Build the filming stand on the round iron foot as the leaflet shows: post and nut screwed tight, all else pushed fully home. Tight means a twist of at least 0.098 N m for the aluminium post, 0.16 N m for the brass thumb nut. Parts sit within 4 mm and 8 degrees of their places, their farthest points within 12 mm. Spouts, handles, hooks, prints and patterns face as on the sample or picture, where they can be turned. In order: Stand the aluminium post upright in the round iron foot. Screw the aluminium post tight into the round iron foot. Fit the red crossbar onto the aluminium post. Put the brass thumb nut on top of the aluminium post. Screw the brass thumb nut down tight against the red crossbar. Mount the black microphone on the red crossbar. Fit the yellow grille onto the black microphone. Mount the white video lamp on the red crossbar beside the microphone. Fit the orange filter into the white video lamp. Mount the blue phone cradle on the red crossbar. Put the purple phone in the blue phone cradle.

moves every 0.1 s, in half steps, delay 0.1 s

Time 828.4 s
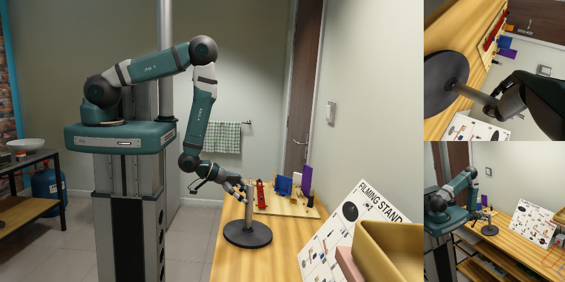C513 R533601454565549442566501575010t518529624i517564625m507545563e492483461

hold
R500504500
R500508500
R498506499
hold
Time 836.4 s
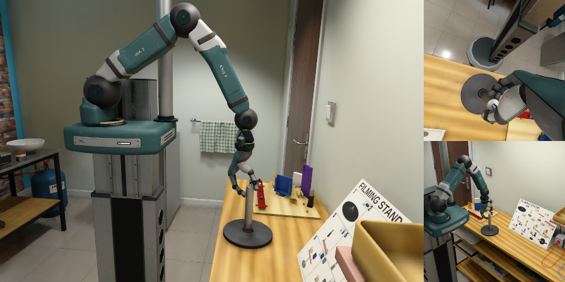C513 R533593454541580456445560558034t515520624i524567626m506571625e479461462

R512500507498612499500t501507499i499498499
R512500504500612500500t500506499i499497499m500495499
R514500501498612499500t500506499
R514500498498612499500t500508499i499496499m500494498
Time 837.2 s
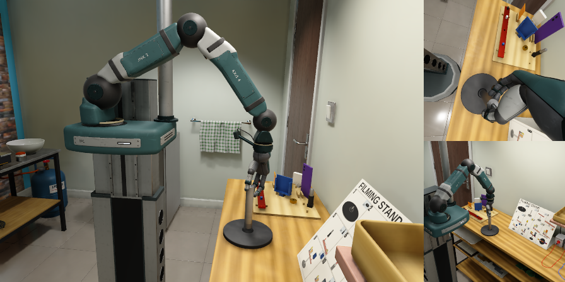C513 R534593454456580458557560556032t516522624i524567625m506570625e484468460

R505500486500612500500
R503500487500612500500
R501500486500612500500
R498500486500612500500
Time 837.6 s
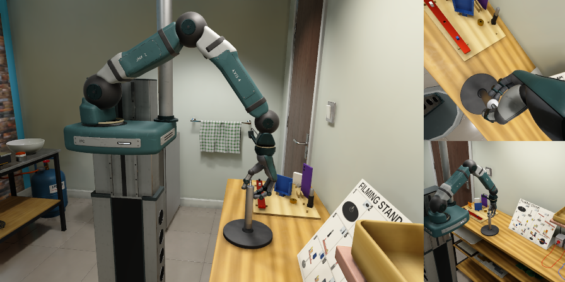C513 R535593453440580504580560495031t516522624i524567625m506570625e484468455

R495498486500612500500
R493498490502612501500
R490500490502612501500
R489500491502612501500
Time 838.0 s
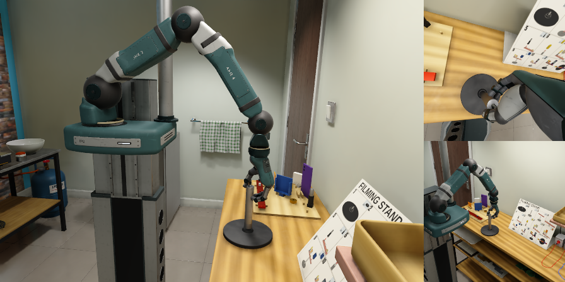C513 R534593452463580547551560438031t515522624i524566625m506570625e482465452

R488500496502612501500
R487500497502612501500
R487500500502612501500
R488498503502612501500
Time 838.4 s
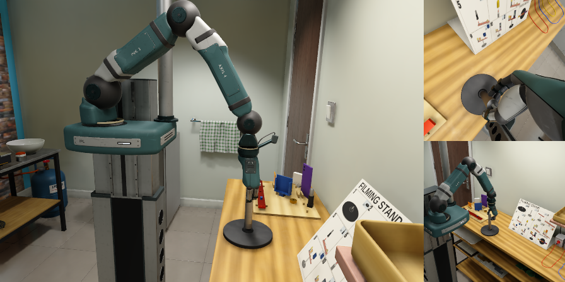C513 R534593452510580559489560421031t514522624i524566625m506570625e479461452

R488500506502612501500
R490500510502612501500
R491500511502612501500
R494500511500604500500
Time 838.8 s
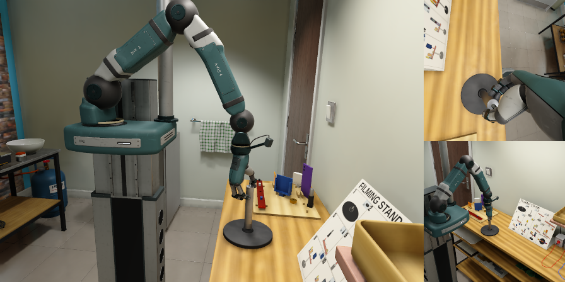C513 R533593452550580533434560456031t514522624i524567625m506570625e477459455

R497500508500566500500
hold
R500500500500504497500t501508499i500497499m500494499
hold
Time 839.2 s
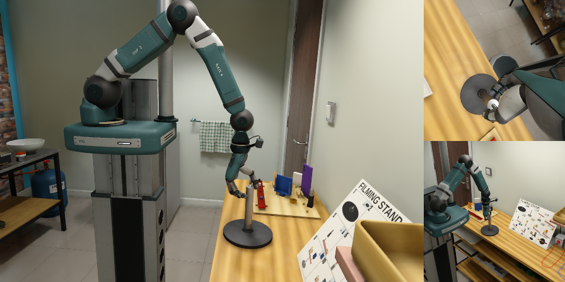C513 R533593453558580512421560485031t514522624i524567625m506570625e477459458

hold
Rt501508498i499497499
hold
Rt501504499i500498499m500497499
R500498500500496497500t500500501i501500500m500500501
R501498498500492497500t500498500i500502500m500502500
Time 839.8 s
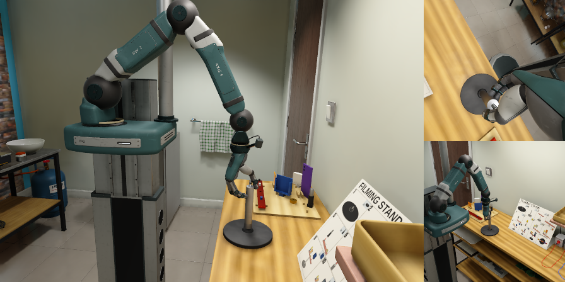C513 R533593453559580511421560485032t515522624i524567625m506570625e477459458

R501500498500488500500t500496500i500504500m500505500
R501500496500462500500t500495499i499508500m500506499
R504500491500420500500t500498500m500504500
R507500488501392498500m500501500
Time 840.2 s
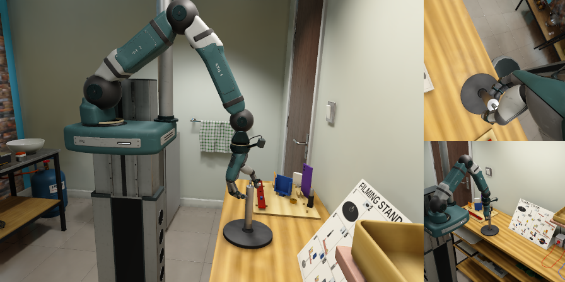C513 R533593453556580520424560473040t515518624i524572625m506575625e477459457

R509500489500382500500
R510500493500380500500
R512500497500380500500
R511500499500382500500
